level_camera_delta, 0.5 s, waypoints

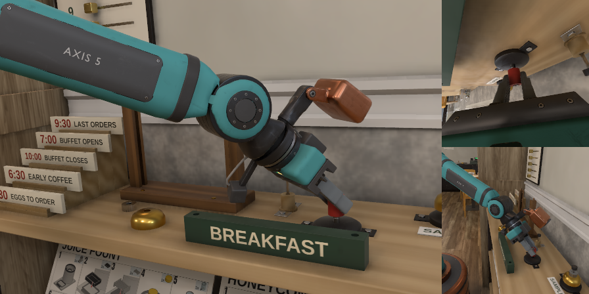R 157 224 649, 66 70 26, -36 0 93, 22. Camera 1129, -1 20 98, 100 7 0

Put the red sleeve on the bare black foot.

R499514500500500500478
